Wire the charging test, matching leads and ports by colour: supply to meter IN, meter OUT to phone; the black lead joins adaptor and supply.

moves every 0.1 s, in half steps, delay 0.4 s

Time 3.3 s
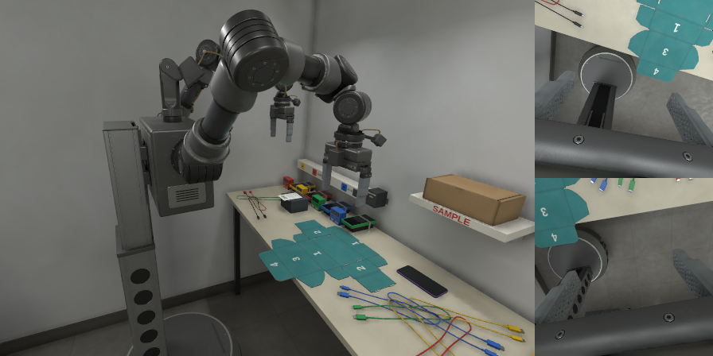C519 R549564410500600500549500413110e494486378 L515550525500600500549500413110e444473545

hold
R500496500 L500496500
R500488500e500488500 L500488500e500488500
R500474500e500474500 L500474500e500474500
R498462502e500460498 L498462500e500460500
R498452502e500454500 L498452502e498454500
R498442500e498448504 L498442502e496450498
R500442500e498448504 L500442500e496452498
R500448500e498450502 L500448500e500454500
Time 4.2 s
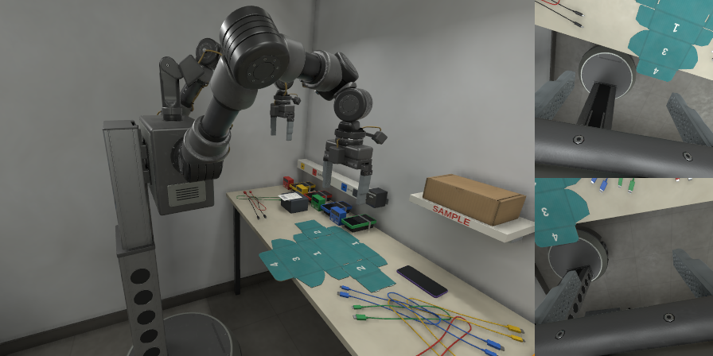C519 R549562410500600500549500413110e494483379 L515547525500600500549500413110e444471544

R500454500e500454500 L500454500e500454500
R500454500e500454500 L500454500e500454500
R500456500e500456500 L500456500e500454500
R500456502e500456500 L500456500e500456500
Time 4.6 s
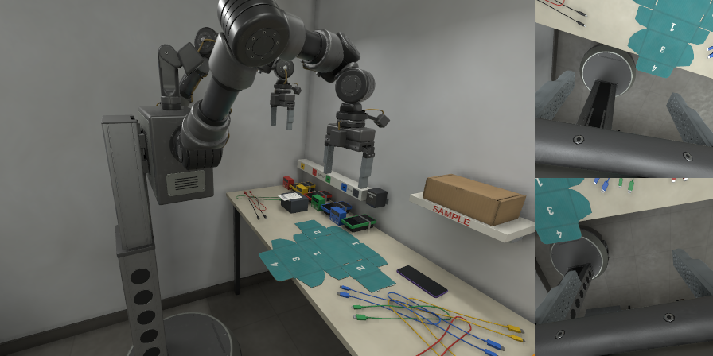C519 R549551410500600500548500413110e494474379 L515537525500600500549500413110e444461544

R500456502e502456498 L500458502e502456502
R500452502e500454500 L500454502e500454500
R500456500e500456498 L498458500e500454502
R500456500e500454500 L498454500e500454500
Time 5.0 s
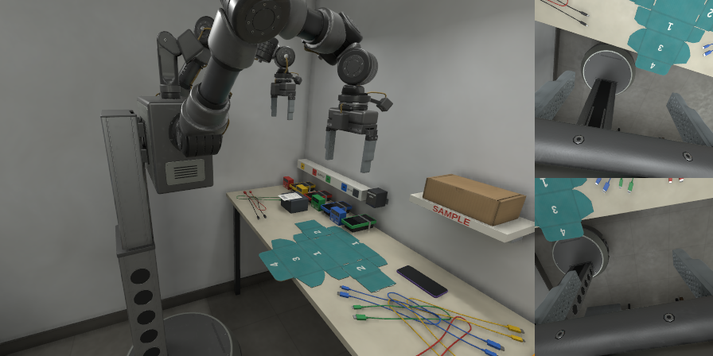C519 R549542410500600500549500413110e494465379 L515528524500600500549500413110e444452544

R498456500e500454500 L498454500e500454500
R498454500e500454500 L500452500e500454500
R500454500e500454500 L500454500e500454500
R500456500e502456498 L500458500e502454500
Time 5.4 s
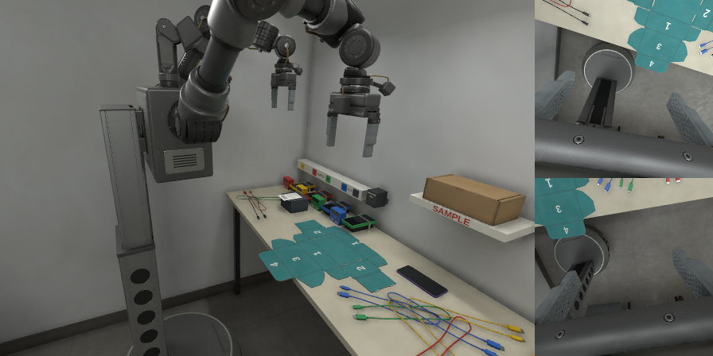C519 R549533410500600500549500413110e494456379 L515519525500600500549500413110e444443544

R500464500e504460496 L500466502e504456502
R500476500e505472494 L500476502e504466502
hold
hold
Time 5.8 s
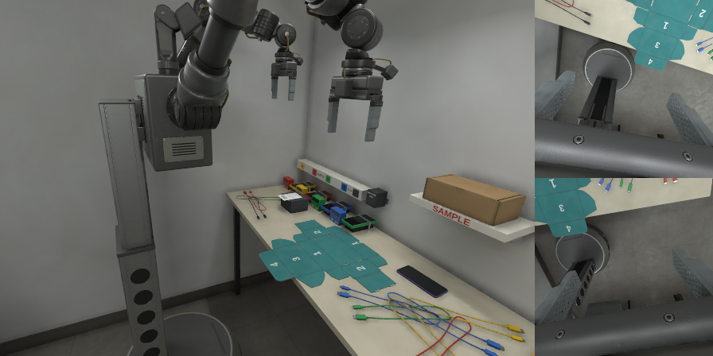C519 R549524410500600500549500413110e494447379 L515510524500600500549500413110e444434544

L500500500
hold
hold
R498498502
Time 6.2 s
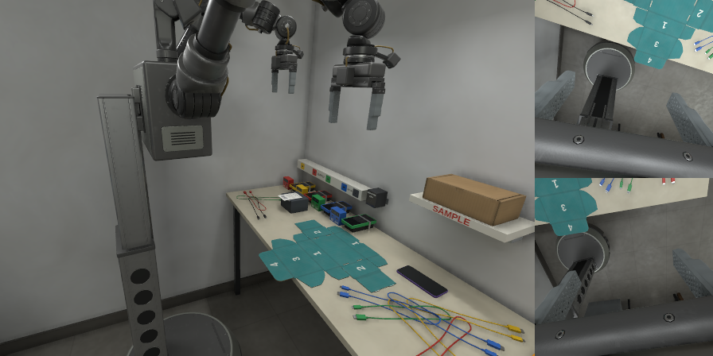C519 R549519410500600500549500413110e495441378 L515505525500600500549500413110e444428545

B500500504
B501500511
B501500519
B501500526
R501498506 B501500533
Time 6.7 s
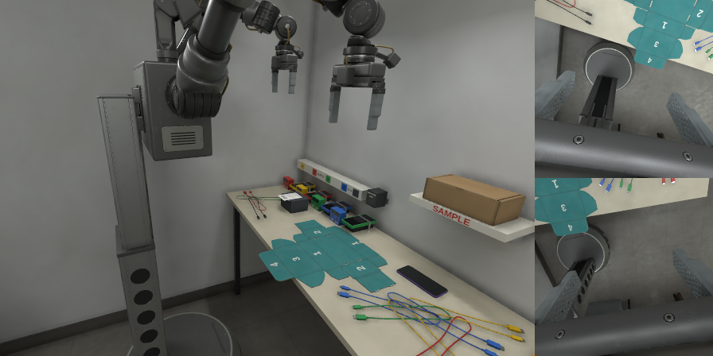C519 R549519410500600500549500413110e495441378 L515505525500600500549500413110e444428544

B502500540
L498500504 B502500546
B503500551
B503500558
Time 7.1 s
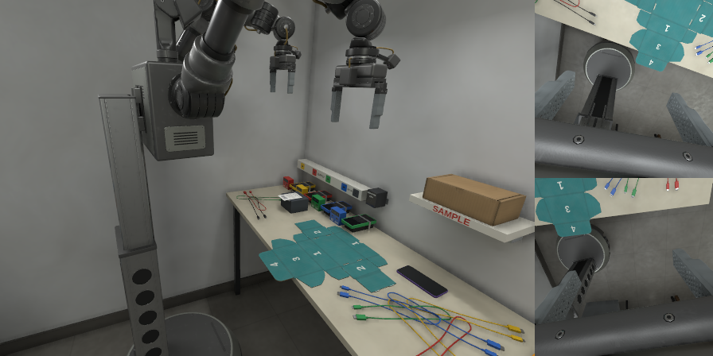C519 R553520417500600500553500415110e500441383 L513505529500600500553500415110e442428546

B503500563
R500500504 B503500568
B504500573
B504500576
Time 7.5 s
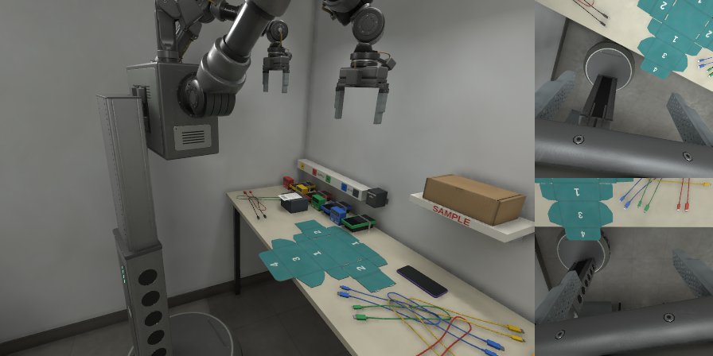C519 R561519437500600500563500423110e513441396 L506505544500600500563500423110e434428551

L498498502 B504500579
B504500582
R498498500 L496498500 B504500585
B504500587
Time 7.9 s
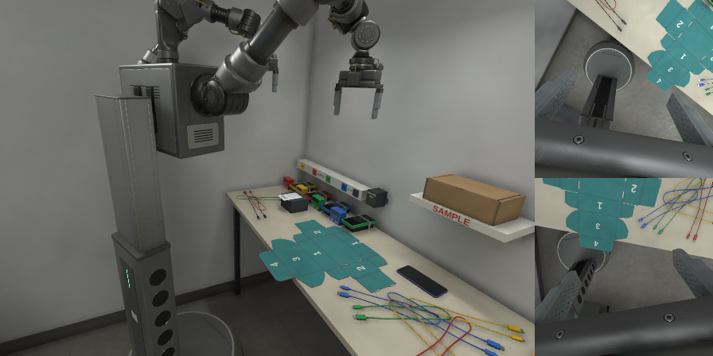C519 R568520469500600500577500437110e529441419 L494505562500600500577500437110e421428555

B504500587
B504500587
B504500586
B505500585
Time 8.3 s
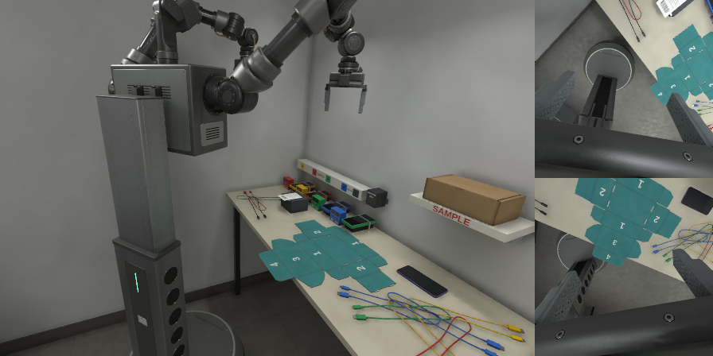C519 R568520508500600500590500457110e542441451 L473505582500600500590500457110e404428557

B505500585
B504500582
B504500579
B504500576
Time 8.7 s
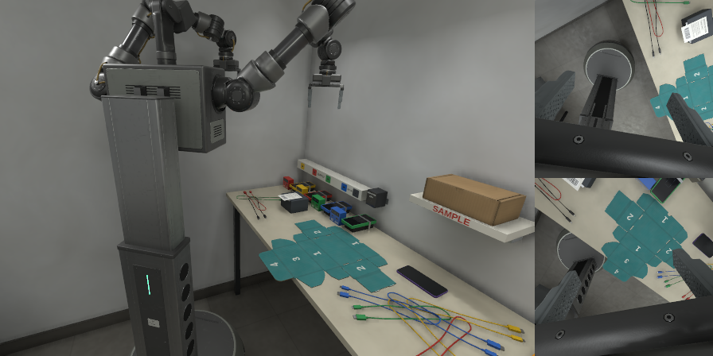C519 R559519544500600500598500478110e547441487 L451505594500600500598500478110e387428554

B504500573
B503500567
B503500561
L502500498 B503500556
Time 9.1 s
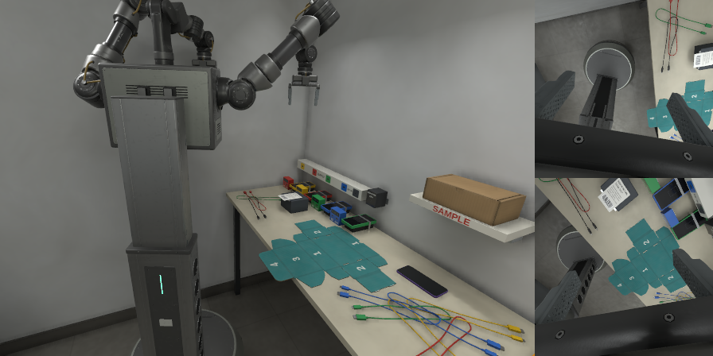C519 R539519584500600500600500505110e543441521 L420505603500600500600500505110e372428548

B503500550
R502500498 B502500544
R502500498 B502500537
B502500530
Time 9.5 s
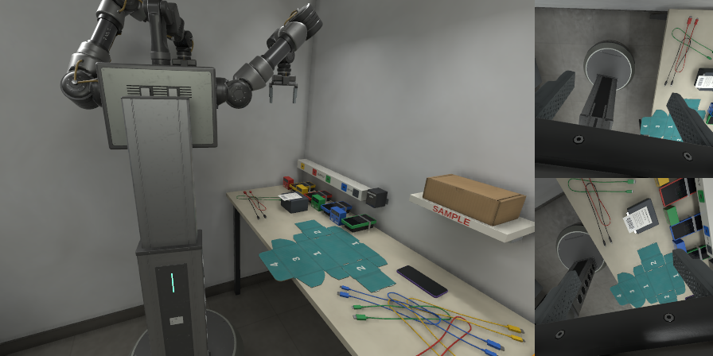C519 R516519609500600500597500525110e534441548 L397505604500600500597500525110e360428540

L502498498 B502500524
R502500498 B501500517
R504500498 L504498500 B500500509
B496500503
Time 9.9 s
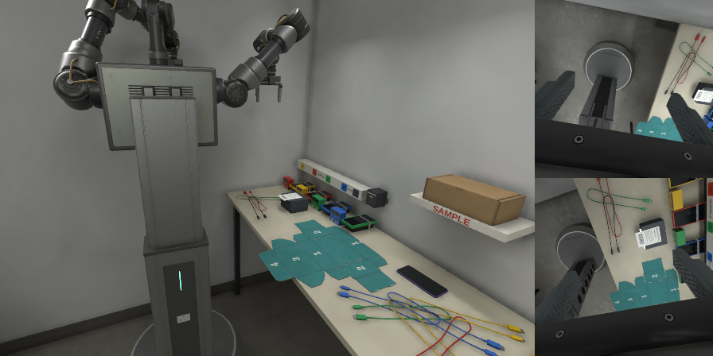C519 R500519622500600500593500538110e525441565 L382505602500600500593500538110e354428534

R502498496 B485500500
B469500499
R503496488 L503496488 B456500498
B451500498
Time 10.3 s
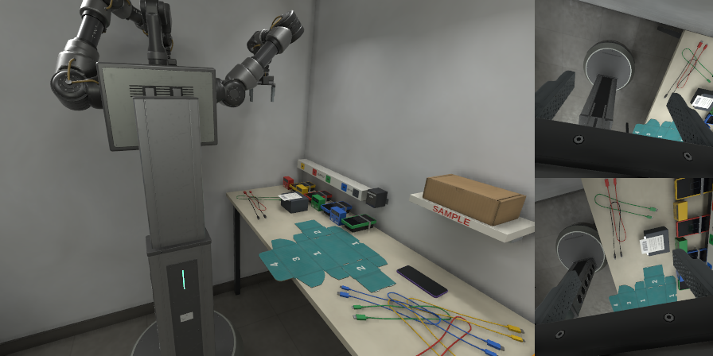C519 R492519627500600500590500543110e521441571 L376505600500600500590500543110e352428531

B454500498
B464500498
B480500499
hold
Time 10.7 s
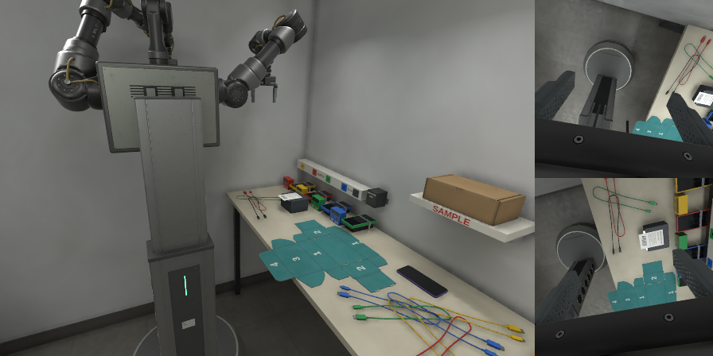C519 R496520619500600499590500543110e525441561 L380506592500600499590500543110e356428521

hold
hold
hold
hold
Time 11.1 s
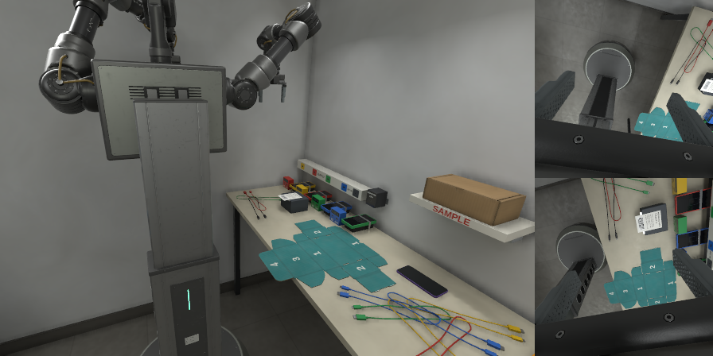C519 R506518600499600501590500543110e532441546 L389504573500600501591500543110e363428507

hold
hold
hold
hold
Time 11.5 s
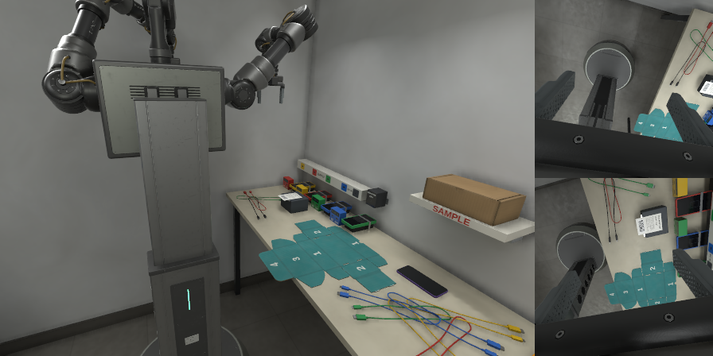C519 R504520605500600499590500543110e532441547 L387506578500600499590500543110e363428508

hold
R508516497500506500460 L508498479
R519536494500516500460 L519498454
R536572498500528500460e535540514 L535498421
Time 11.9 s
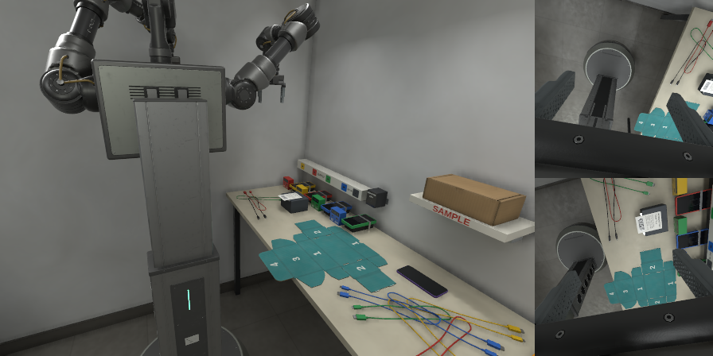C519 R504519602500600500590500543110e532441547 L388505576500600500590500543110e363428507

R548600505500538500460e536546516 L547498401
R555620508500544500468e544562519 L555498385
R558624506502548500500e548576521 L557500382
R560626505502548500500 L556500377e466484464
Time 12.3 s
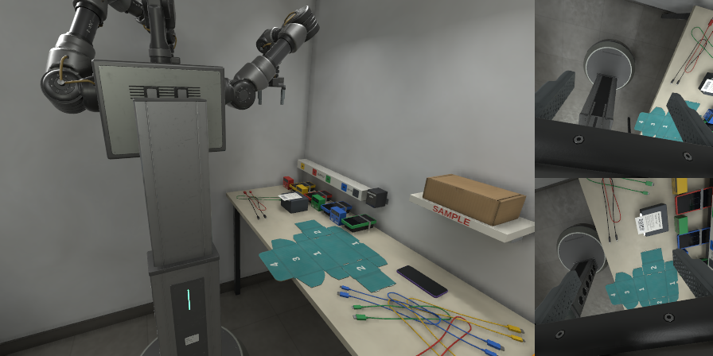C519 R505523603500600500592500539106e534443548 L389505573500600500590500543110e362426505

R558624504502548500500 L553500383e464490478
R558626506500548498500e546602519 L540498408e476494483
R557626508500550498500 L527500437e494490477
R559626509500548498500 L513500469
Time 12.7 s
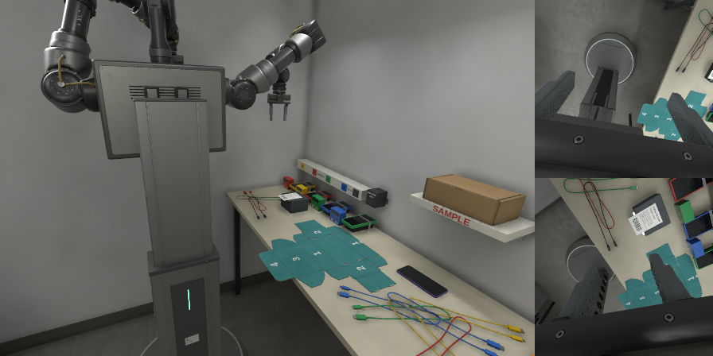C519 R515544605500600499599500511060e542455552 L399505553500600501590500543110e359420494

R559628509500548500500
R558626506502548500500
R558626506502550498500
R558624506502548498500
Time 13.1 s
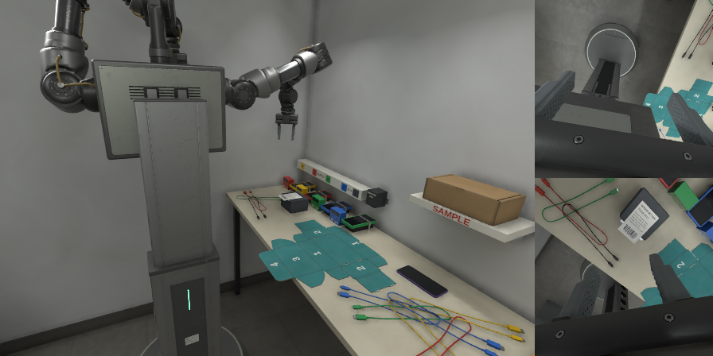C519 R527569606500600500598500479060e551474556 L407505534500600501590500543110e355418489

R558624506500548498500
R559624509500548498500
R559626509500548498500
R560622507502548500500
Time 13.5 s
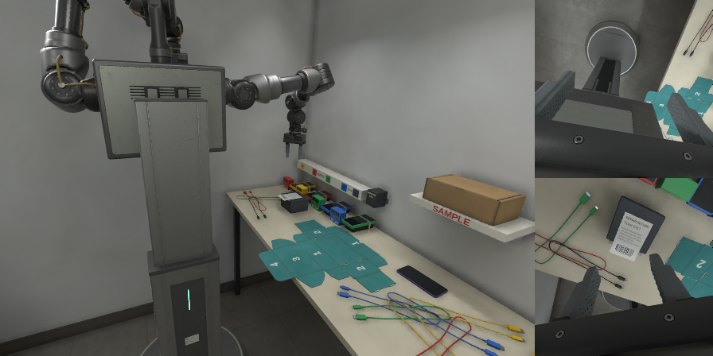C519 R538594607499600500585500448060e556493557 L408505533500600500590500543110e355418489

R554614506502544500500
R542590505502536498500
R528560503500524498500
R516530504
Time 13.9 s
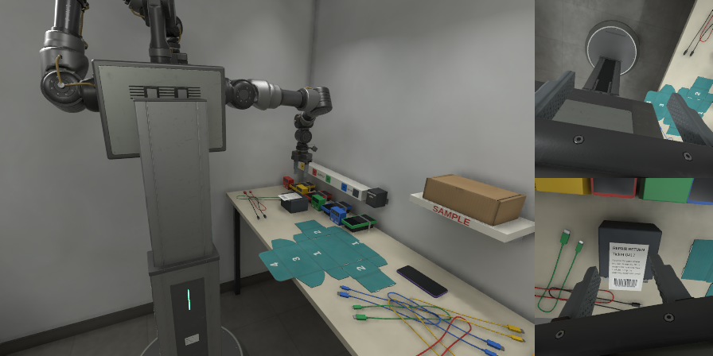C519 R550618609500600499564500423060e556517558 L408505533500600500590500543110e355418489

hold
hold
hold
hold
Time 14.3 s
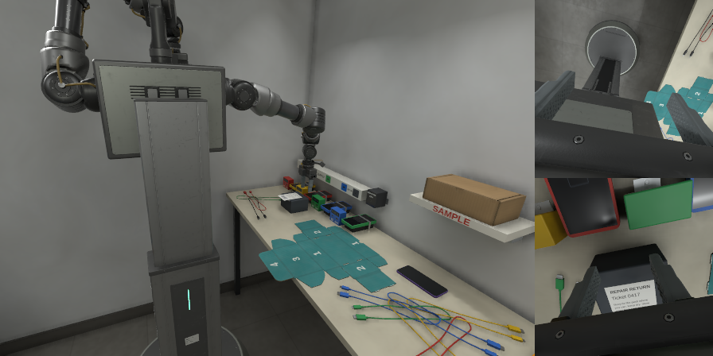C519 R558637609500600499543500410060e552535558 L408505533500600500590500543110e355418489

hold
R500508500
R500518500
R498534500
R500544502502502500500
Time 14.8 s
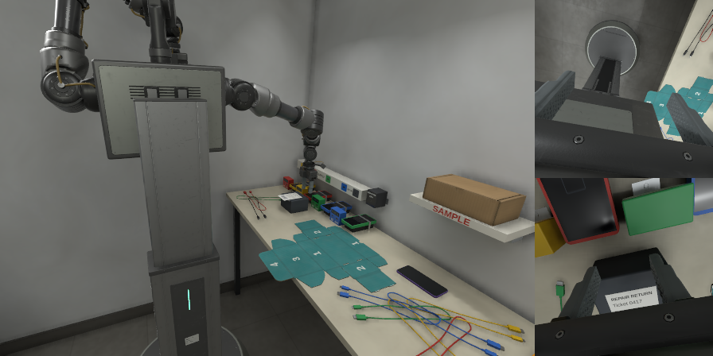C519 R559638610500600500542500409060e551537559 L408505533500600500590500543110e355418489

R500554500
R500552502
R500542502
R498528500
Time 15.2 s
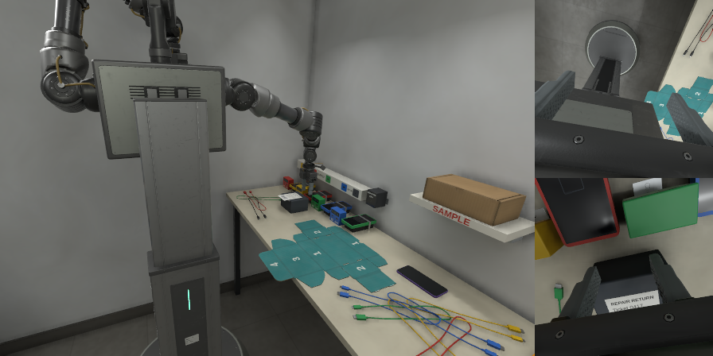C519 R559642610500600500542500409060e549540559 L408505533500600500590500543110e355418489

R496514498
R491504495
R485500492
R479500490
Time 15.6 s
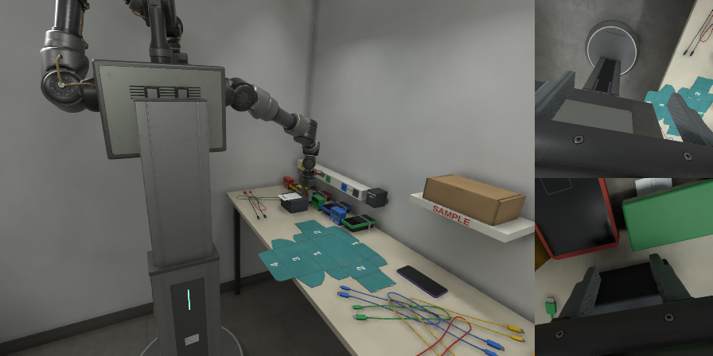C519 R559652610499600500541501409060e543548562 L408505533500600500590500543110e355418489

R473500489
R469500487
R461500486
R454500481
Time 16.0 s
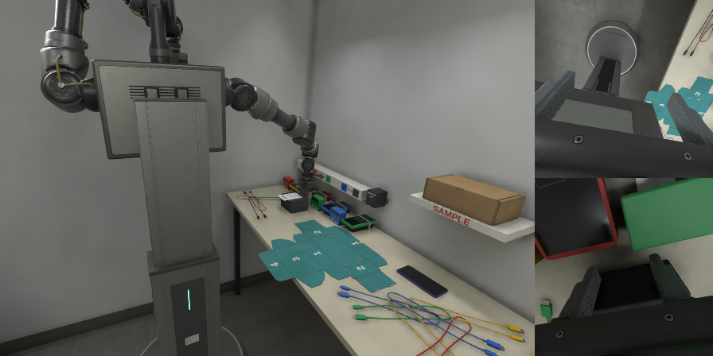C519 R557653609500600501541501409060e543549561 L408505533500600500590500543110e355418489

R448502478
R446504478
R450506482
R457508485
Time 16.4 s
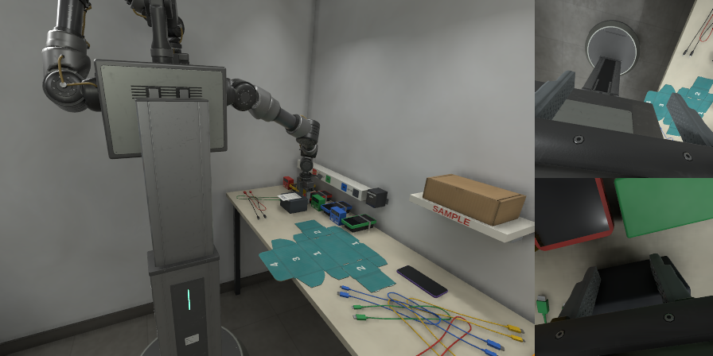C519 R555653608501600501541500409060e546547558 L409505533500600500590500543110e355418489

R465508486
hold
R477504489
hold
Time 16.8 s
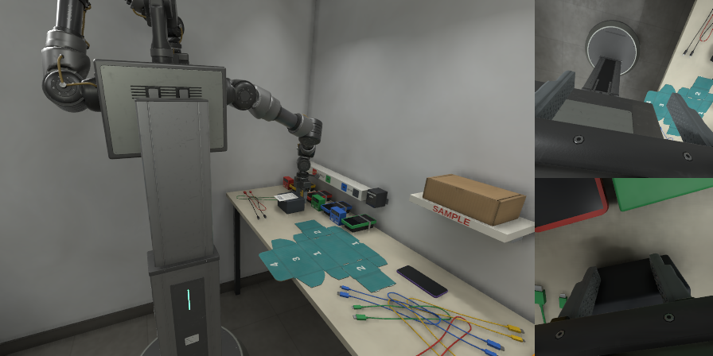C519 R551652606501600501540501409060e548546556 L409505533500600500590500543110e355418489

hold
hold
R491500495
R498488496
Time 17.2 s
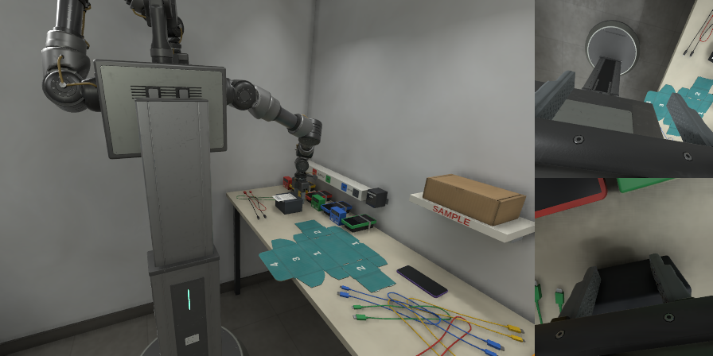C519 R548653605500600501541501409060e548547555 L409505533500600500590500543110e355418489

R502470500500498500500
R499438508500494498500
R488416517502488496465
R456430533503472494500
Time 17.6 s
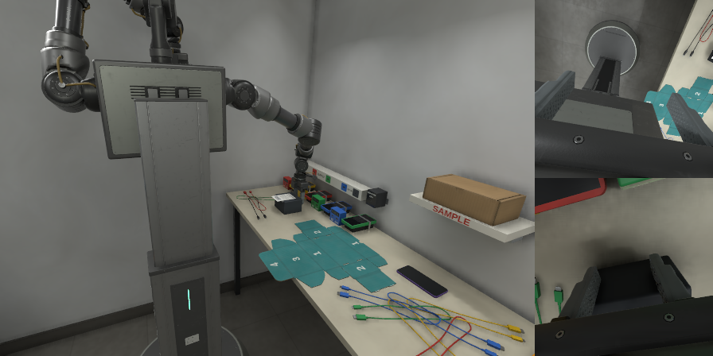C519 R547653605500600501541501409060e548547555 L408505533500600500590500543110e355418489

R420458551505454492500
R390486570507440491500
R377500579509434489500
R370510580509432489500
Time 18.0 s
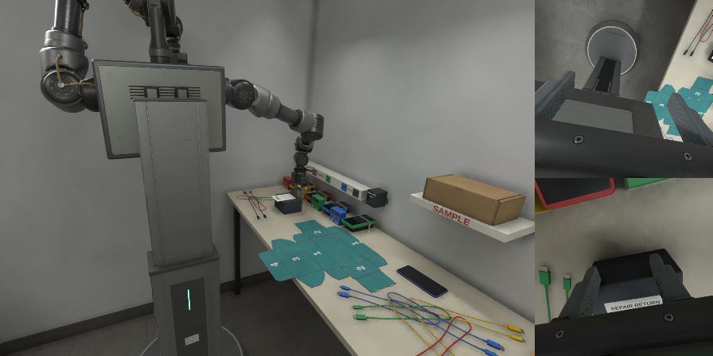C519 R547643606501600501545501410054e551539555 L408505533500600500590500543110e355418489

R370516580511432491500
R370520580513432493500
R371522578515432494500
R371524578515432496500
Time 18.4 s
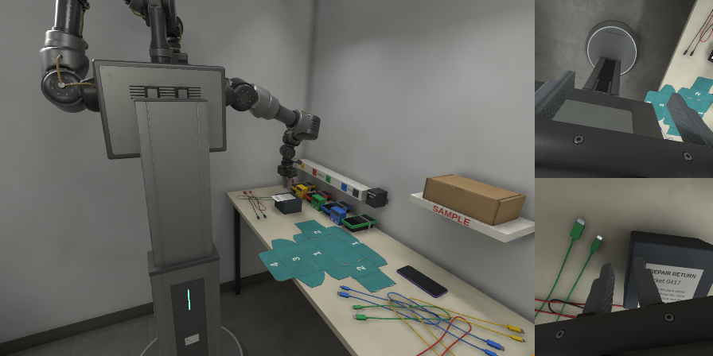C519 R528638618505600507574501432025e545544562 L408505533500600500590500543110e355418489

R371524578514430498500
R373522576514432500500
R380520569516438502500
R403516554512450501500
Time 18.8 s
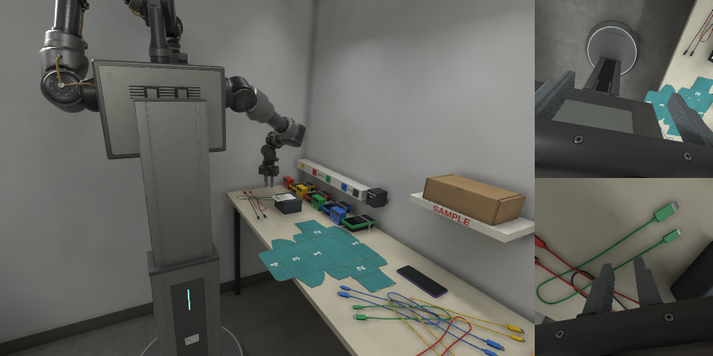C519 R503642634505598518596500472025e530554572 L408505533500600500590500543110e355418489

R434512537508466501500
R470504519504482500500
R489502507
hold
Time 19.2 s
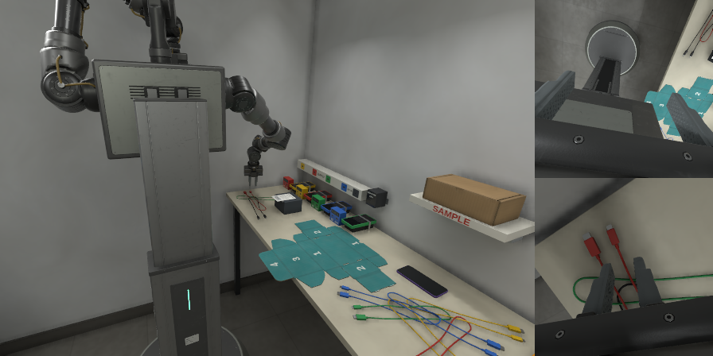C519 R478646648495596527598500518025e513559580 L408505533500600500590500543110e355418489

hold
hold
hold
R498512498
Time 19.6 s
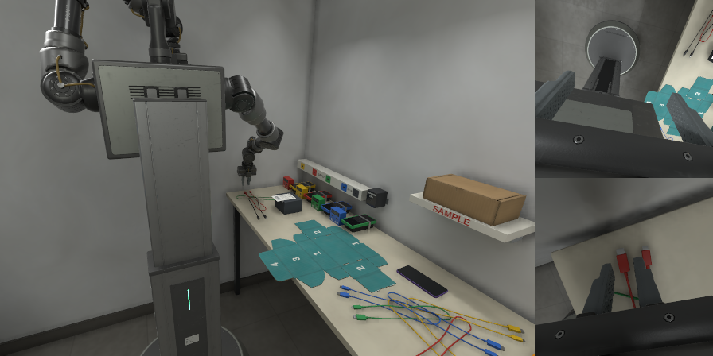C519 R469648653490595529594499533025e506559583 L408505533500600500590500543110e355418489

R498526496
R496544496500498502500
R496554496500496502500
R496552496
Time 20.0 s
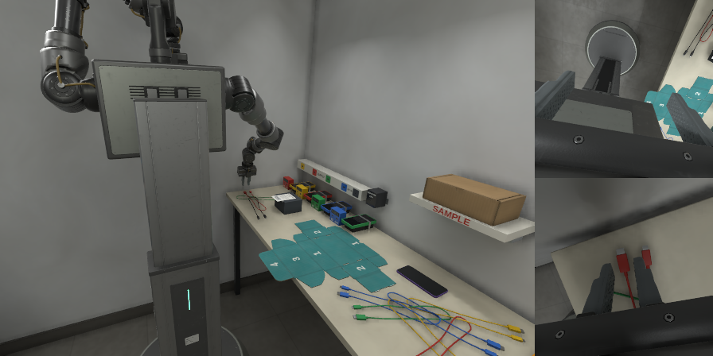C519 R469648653490595529594500533025e506560583 L408505533500600500590500543110e355418489

R498540498
R498524500
R500516500
hold
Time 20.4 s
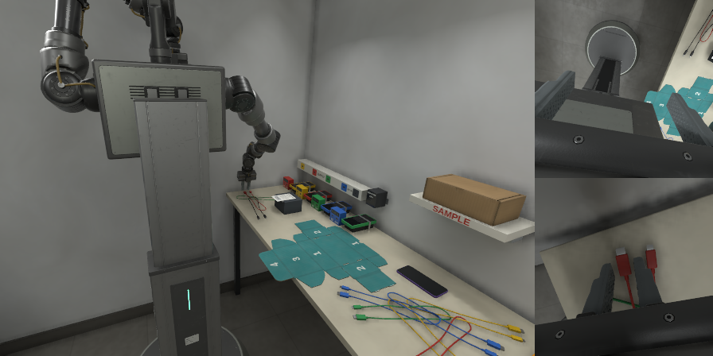C519 R468657653489595529594501535025e503563583 L408505533500600500590500543110e355418489

hold
hold
R500506498498500500476
hold
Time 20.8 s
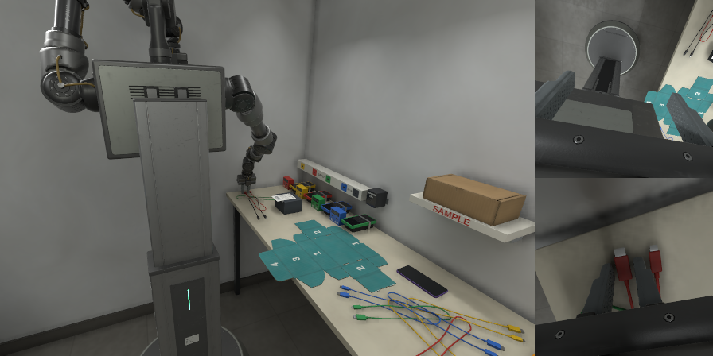C519 R468661653489595529594500535024e499565583 L408505532500600500590500543110e355418489

R500506498500500500500
hold
hold
hold
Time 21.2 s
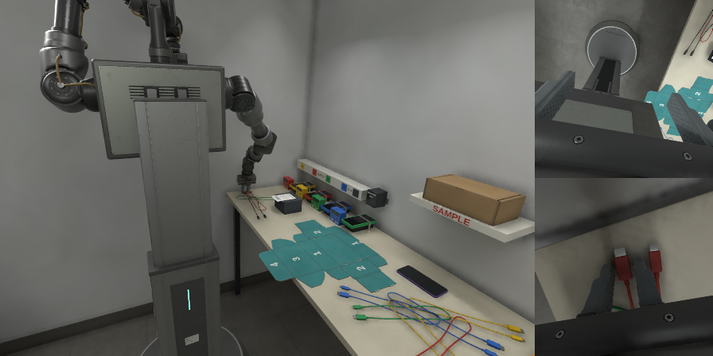C519 R468661653489595529594500535025e498565583 L408505532500600500590500543110e355418489

hold
hold
hold
hold
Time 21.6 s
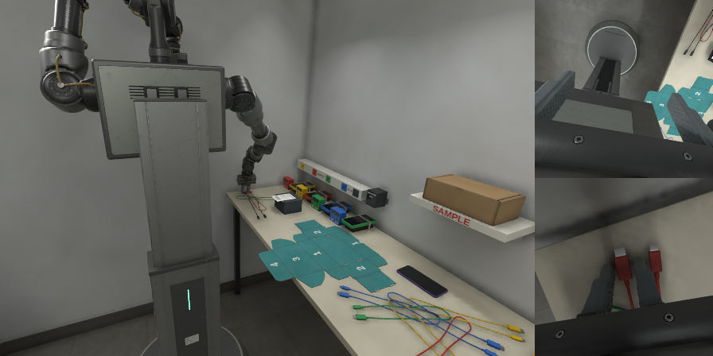C519 R468661652489595530594500535019e499565582 L408505532500600500590500543110e355418489

R502486498
R505466492e536482500
R517438474498502500500
R530422445496504500500
R545422417494504497500
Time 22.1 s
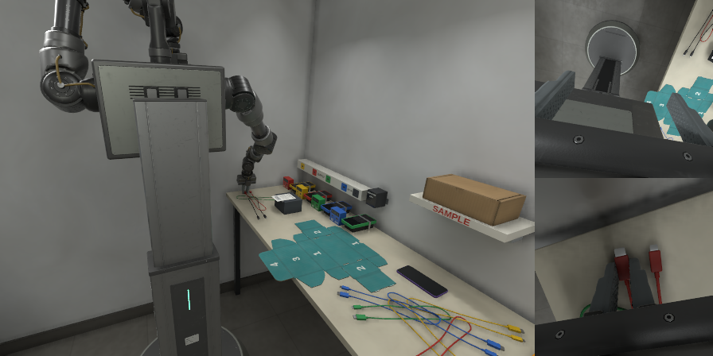C519 R468661652489595530594500535015e499565582 L408505532500600500590500543110e355418489

R558428398492506497500
R565434386490506497500
R565436382490508499500
R563440384490506499500
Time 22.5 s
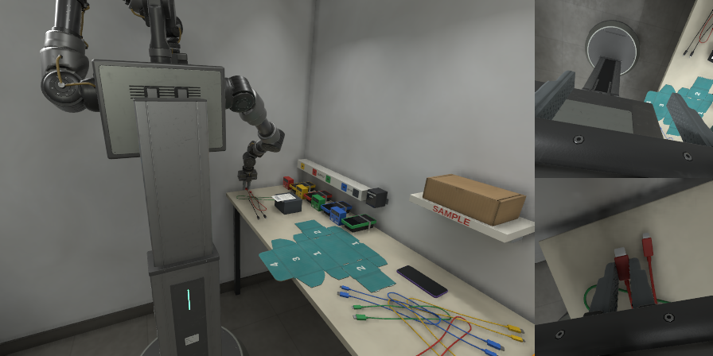C519 R471651648490595528594500534015e511561580 L408505533500600500590500543110e355418489

R563438382492506499500e589418458
R565438384492506499500
R565436382490508499500
R563432386490508499500
